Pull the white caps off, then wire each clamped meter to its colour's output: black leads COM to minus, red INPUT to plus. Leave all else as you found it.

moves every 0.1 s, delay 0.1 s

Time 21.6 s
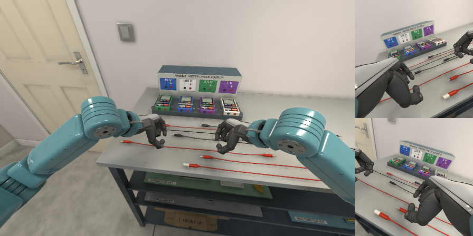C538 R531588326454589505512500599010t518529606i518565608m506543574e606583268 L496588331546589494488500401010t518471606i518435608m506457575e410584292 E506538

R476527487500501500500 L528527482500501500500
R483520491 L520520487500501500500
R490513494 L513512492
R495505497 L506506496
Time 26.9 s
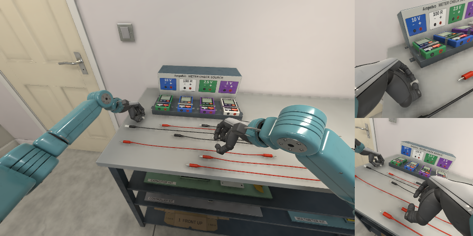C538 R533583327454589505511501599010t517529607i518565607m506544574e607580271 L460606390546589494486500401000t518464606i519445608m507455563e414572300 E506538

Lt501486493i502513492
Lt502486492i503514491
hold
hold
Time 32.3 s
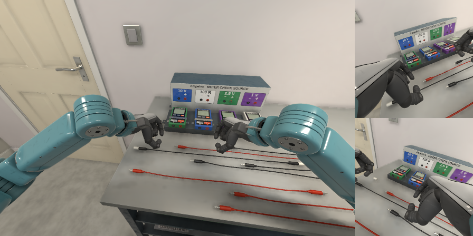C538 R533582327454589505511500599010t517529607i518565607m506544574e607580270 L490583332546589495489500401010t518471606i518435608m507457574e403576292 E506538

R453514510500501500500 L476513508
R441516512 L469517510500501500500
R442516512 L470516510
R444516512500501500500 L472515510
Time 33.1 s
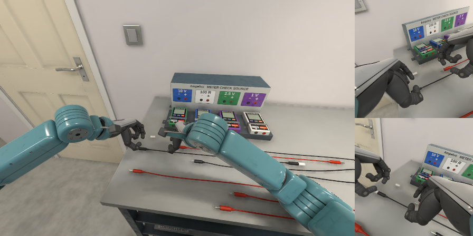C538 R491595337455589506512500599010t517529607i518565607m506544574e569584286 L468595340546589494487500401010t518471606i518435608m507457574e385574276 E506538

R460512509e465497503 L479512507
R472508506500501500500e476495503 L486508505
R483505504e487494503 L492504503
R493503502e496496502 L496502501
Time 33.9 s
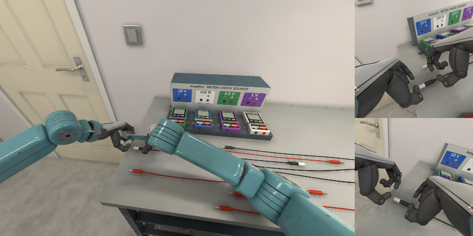C538 R474600340454589506514500599010t517529607i518565607m506544574e558582288 L460599342546589494487500401010t518471606i518435608m507457574e382572272 E506538

R494509501e499498501 L506509499501501500500
R489516501501500501500e497496502 L512517498
R490517501e498496502 L511518499500501499500
R494514501t500502500i500498501e499497502 L506515499t500497500i500503500
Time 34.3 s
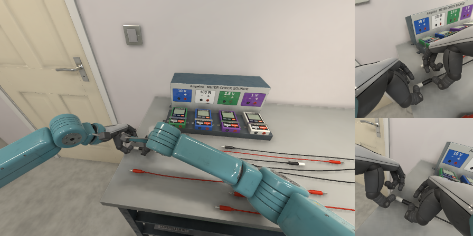C538 R471604341454589507514500599010t517529607i518565607m506544574e557581288 L463604342546589494486500401010t518471606i518435608m507457574e384575272 E506538

R498508501t500504500i500495501e501496503 L502508500t500495500i501505500
R500503500t500504500e502495503 L501504500i501505500
R500501500t500504500i501494500e502494504 Li501505500
R500502500e502495504 L500502500i500504500
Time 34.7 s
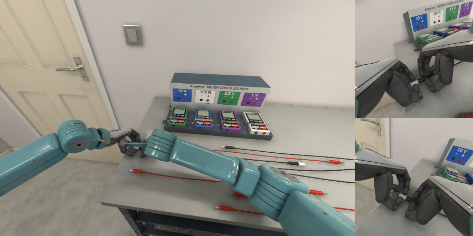C538 R470607341454588507514499599004t518533607i518561609m506544574e558579290 L464607342546588494485501401004t518467606i518440608m507456574e384577272 E506538

L500502500t500499500
Rt500499500i500499499 Lt500498500
Rt500501498i501495497m500500499 Lt500500499i500502499
Rt501507496i502491495m500500497 Lt500495497i501507496m500500498
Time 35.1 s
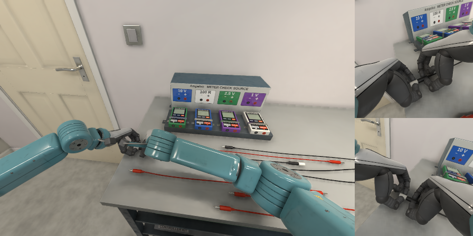C538 R470607341454588507514499599002t518534606i518558608m506544574e558578290 L464607342546588494485501401001t518465606i518442608m507456574e384576272 E506538

Rt501512493i503487492e501496502 L500503500t501490494i502511493m500500497
R500501500t500509496i501492496m500500497 Lt501487493i502512493m500500497
Rt500504498i501496498m500500497 Lt501488494m500500497
Rt500505497i501494497m500500497 Lt501487494i502513494m500500497
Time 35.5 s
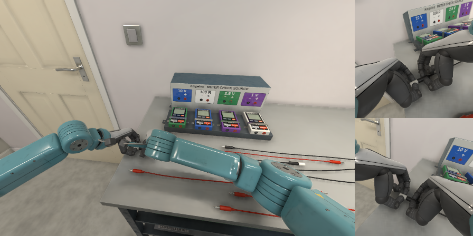C538 R470607341454588507514499599000t518535605i519556607m507544571e558577291 L464607342546588494485501401000t519465605i520444607m507456572e384577272 E506538

Rt500507497i501493497m500500497 Li500514492m500500497
Rt500508496i501492495m500500497 Lm500500497
Rt500509495i502490494m500500497
Rt501511494i503489493m500500497 Lt502486493i503512492m500500497
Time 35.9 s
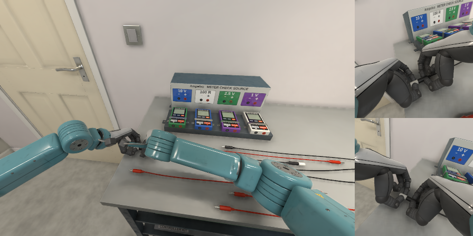C538 R470607341454588507514499599000t518535605i519556607m507544567e558577291 L464607342546588494485501401000t518465606i519445608m507456568e384577272 E506538

Rm500500497
Rm500501498 L500500500500500500500m500500497
Rm500501498
hold
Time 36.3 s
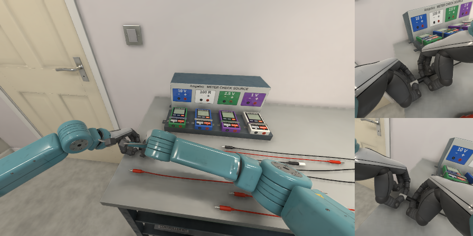C538 R470607341454588507514499599000t518535605i519556607m507545563e558577291 L464607342546589494485501401000t518464606i519445608m507456564e384577272 E506538

Lm500499498
Lt501490495i502509495m500499499
Lt500497499i500503499m500500501
Lt500501500i500499500m500501501
Lt500502500
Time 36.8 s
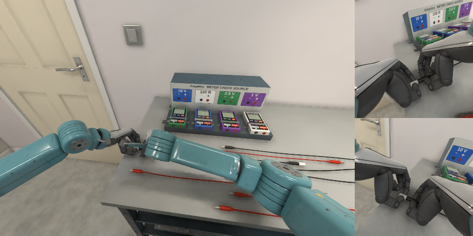C538 R470607341454588507514499599000t518535605i519556607m507545563e558577291 L464607342546588494485501401000t518465606i519444608m507456564e384577272 E506538

L500501501t500502500i500498499
Lt500503501i500497500
Lt500504500i499496500
R500501500
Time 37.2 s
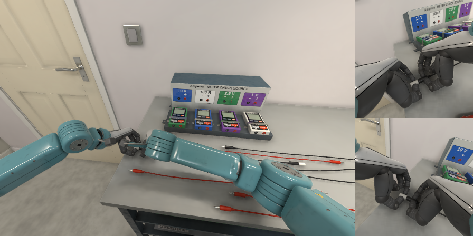C538 R470607341454588507514499599000t518535605i519556607m507545563e558577291 L464607342546588494485501401004t518468606i518441608m507456564e384577272 E506538

Lt500503500
Lt500502500
L500501500
L499503499
L499504499t499498500i500503500m499500510
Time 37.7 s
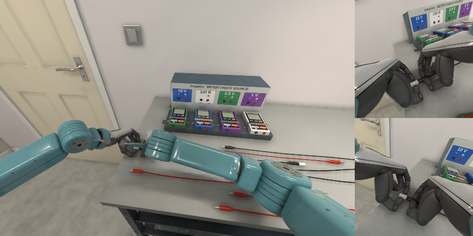C538 R470607341454588507514499599000t518535605i519556607m507545563e558577290 L464607342546588494485501401008t518471606i518440607m507456564e384577272 E506538

L499504499t500496501i501504501
hold
Lt499496501i500505501
Lt499496500i500505500
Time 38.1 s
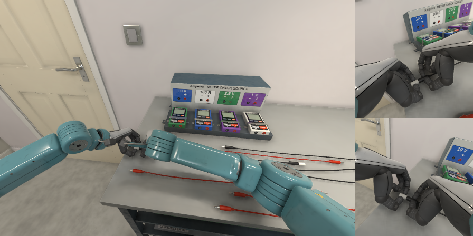C538 R470607341454588507514499599000t518535605i519556607m507545563e558577291 L464607342546588494485501401003t519468606i519443608m506457574e384577272 E506538

L500505500499500501500t499499500i500501500
Lt500495497i501505496m500500499
L500505499t500490494i502510493m500500497
Lt501486493i503513492
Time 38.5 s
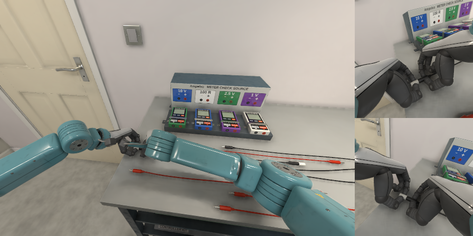C538 R470607341454588507514499599000t518535605i519556607m507545563e558577291 L464607342546589494485501401000t519465605i519445607m506457572e384577272 E506538

Lm500500497
Lt501487493i503513493m500500497
Lm500500497
Lm500500497
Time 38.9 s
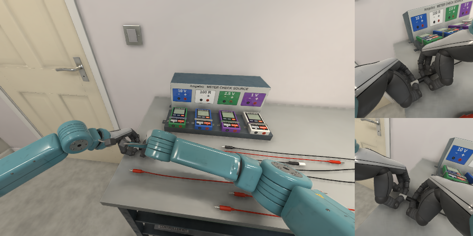C538 R470607341454588507514499599000t518535605i519556607m507545563e558577291 L464607342546589494485501401000t519465606i519445607m506456568e384577272 E506538

L499504500
R501501500 L494504500m500500497
Re502495503 L489503501
L485503502m500500497
Rt500512494i503486493 L484501505
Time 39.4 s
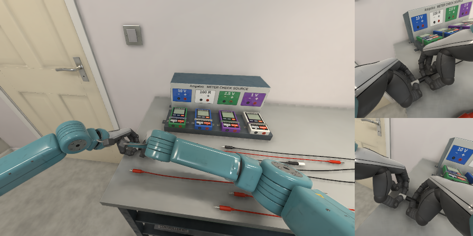C538 R470607341454588507514499599000t519535605i519556607m507545563e559575291 L461607342546589494485501401000t520465606i519446607m506456565e382575271 E506538

Rt501514493 L488496508
L494490513t500487493i503513492m500499499
L502485521t500489494i503511493m500499499
L510485530t499493497i501507496
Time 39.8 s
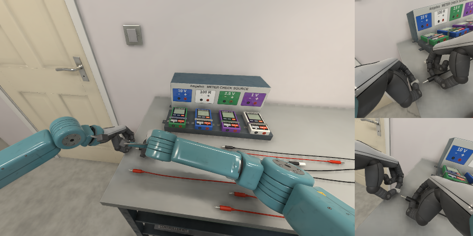C538 R470607341454588507514499599000t518535606i519555608m507545563e559575291 L458604346546589494485500401000t519465605i519446607m506456564e384574274 E506538

L518491541500499500500t499495498i501506497m500499499
L523497547
L524503545500499500500t500494497
L521508539500499500500t501492496i502508495
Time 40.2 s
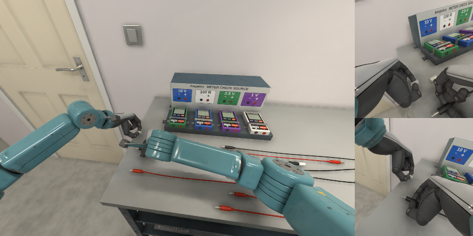C538 R470607341454588507514499599000t518535606i519555608m507545563e559575291 L466601363546589493486500401000t518465606i519446608m506455563e398577288 E506538

L515513529t501491495i502510494
L510515520t501489494i502511493
L505513510t501488493i501512492
L501509504t501492496i500508495
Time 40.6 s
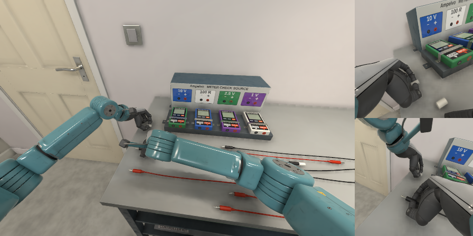C538 R470607341454588507514499599000t518535606i519555608m507545563e559575291 L472606374546589493486499401000t518465606i521446608m506455562e407578293 E506538

Lt500495497i499506496
L500503500t501494497i500507496
Lt501492496i501508495
Lt501491495i502509495
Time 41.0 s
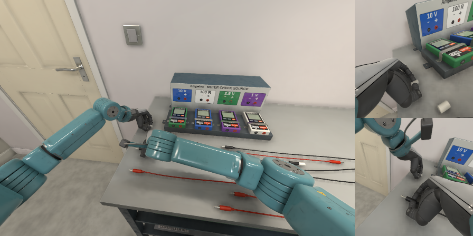C538 R470607341454588507514499599000t518535606i519555608m507545563e559575291 L472607375546589494487500401000t518465606i519445608m506455562e407578294 E506538

Rt500510495i502490495 Lt500493497i500508496
R500501500t500503499i501497499e501496502 Lt500498499i498503498
Rt500499500i500501500e501493503 L500502500t500501500i498500500
Rt500498500 Lt500502500i500498500
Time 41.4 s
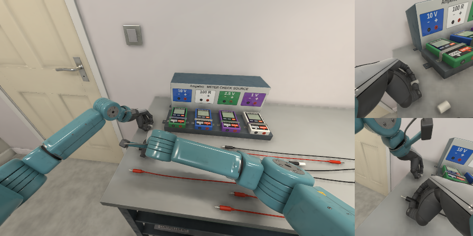C538 R470607341454588507514499599000t518535606i519555608m507545563e559574292 L472607375546589494487500401000t518465606i519445608m506455562e407578294 E506538

Rt500498500i499502500e501494503 Lt500503501i500498500
R501500501t500497500i499502500 Lt500503501i500497500
R502497500t500494500i499509500m500499502 L500499498t500506501i499491500m500501502
R506487499t500493501i499510500m500499506 L502488495t499508502i498490500m500501506
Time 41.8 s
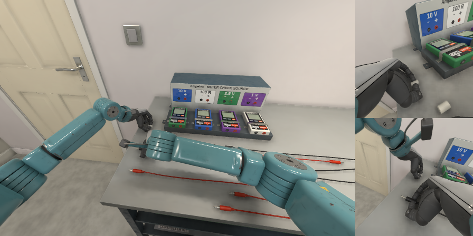C538 R471607341454588507514500599004t518532606i518557608m507545563e560572293 L472607375546589494487500401004t519468606i519443607m506455562e407578293 E506538

R513476498t499497500i499507499m500498507 L505477490t498507501i498493500m500502507
R527474495t500501500i500502500m500499507 L509473479t499500500i499498500m500501507
R541478492i500499500m500500506e540491500 L515475467t500497499m500500506e488494495
R552482491t500502500e549496494 L520478458499499500500i500501500
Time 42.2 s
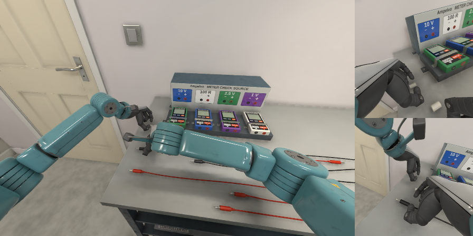C538 R479598339454588507514499599011t518528606i518566607m507543570e571569293 L475598368546589494487500401013t517474607i518435607m506457570e404576292 E506538

R558483489499499499500e553499488 L523479452m500500503
R561485488m499501501e555497484 L524480450
R561484489e556492480 L524480449m500500501
R561484489499499500500m500500501e555490475 L524481449499499500500
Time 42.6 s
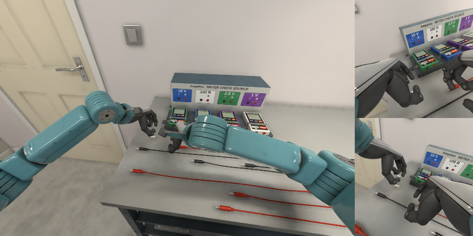C538 R503591334454589506513500599010t518529606i518565608m506543573e594567287 L484589348546589494488500401010t518471606i518435608m506457574e401576291 E506538

R561484489e554488470 L522482454
R561485489e552486465 L513489472
R554486490500499499500
R532491493
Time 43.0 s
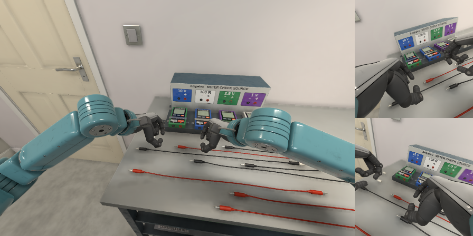C538 R529584329454589506512500599010t518529606i518565608m507543574e615562272 L491583333546589495489500401010t518471606i518435608m506457574e404576293 E506538

R511497498
hold
hold
hold
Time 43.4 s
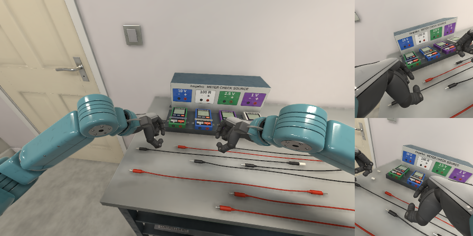C538 R534583328455589505512500599010t518529606i518565608m507543574e617561270 L491583333546589494489499401010t518471606i518435608m506457574e404576293 E506538

hold
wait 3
B499496500
B497489500
R501501500 B496481500
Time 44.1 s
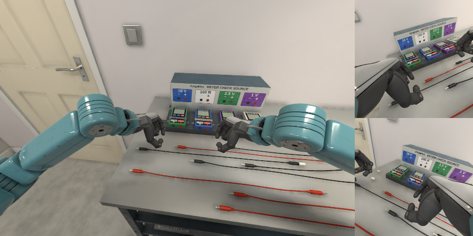C538 R534583328455589505512500599010t518529606i518565608m507543574e618561270 L491583333546588494489499401010t518471606i518435608m506457574e405576292 E506538

B494473500
L501500500 B492466500
B491460500
B489455500
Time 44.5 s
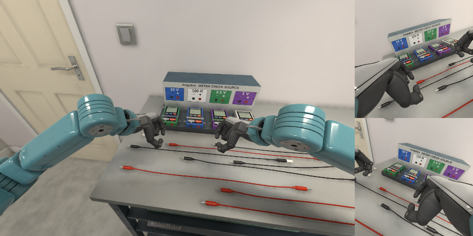C538 R534583328455589505512500599010t518529606i518565608m507543574e619561270 L491583333546589494489499401010t518471606i518435608m506457574e406576292 E506538

B488449500
B487444500
B486440500
B485437500
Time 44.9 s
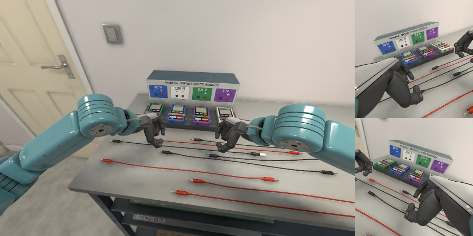C538 R534583328455589505512500599010t518529606i518565608m507543574e620561269 L491583333546589494489499401010t518471606i518435608m506457574e407576292 E506538

B485435501
B485433501
B484431500
B484431500
